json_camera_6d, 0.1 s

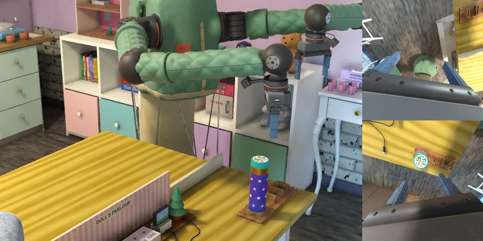R 267 23 1574, -1 93 36, 8 -36 93, 80. L 472 -168 1946, -1 93 36, -92 13 -37, 110. Base. Camera 873, 1 -93 -36
{"right": {"position": [0.267, 0.023, 1.574], "rotation": [-0.997, -0.035, 0.072, 0.080, -0.358, 0.930], "gripper": 0.080}, "left": {"position": [0.472, -0.168, 1.946], "rotation": [0.394, 0.336, -0.855, -0.919, 0.132, -0.372], "gripper": 0.110}, "base": [0.000, 0.000, 0.000]}

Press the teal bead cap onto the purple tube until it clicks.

{"right": {"position": [0.266, 0.023, 1.574], "rotation": [-0.997, -0.035, 0.072, 0.080, -0.357, 0.931], "gripper": 0.080}, "left": {"position": [0.471, -0.169, 1.946], "rotation": [0.394, 0.335, -0.856, -0.919, 0.132, -0.372], "gripper": 0.110}, "base": [0.000, 0.000, 0.000]}
